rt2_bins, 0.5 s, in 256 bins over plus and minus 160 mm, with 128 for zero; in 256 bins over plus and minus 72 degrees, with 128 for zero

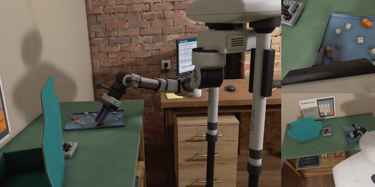R 670 -220 28, 63 14 -76, 21 -98 -1, 22. Base. Camera 832 965 475, -29 -92 -27, -95 31 -5

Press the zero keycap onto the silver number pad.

0 128 128 127 128 128 128 255 128 128 128
